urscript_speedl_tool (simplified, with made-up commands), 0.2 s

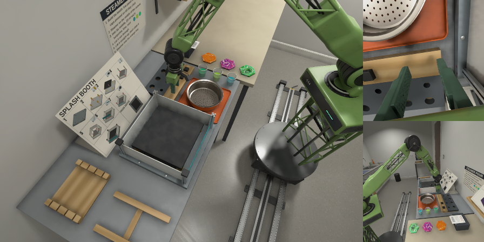R -20 850 743, 0 100 0, -34 0 -94, 45. Base. Camera 938, 1 84 54, 100 -2 0

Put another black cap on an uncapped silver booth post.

speedl(in_tool([0.000, 0.000, 0.000, 0.00, 0.00, 0.00]), a=5)
rq_move(144)
set_base([-0.025, -0.038, -0.08])
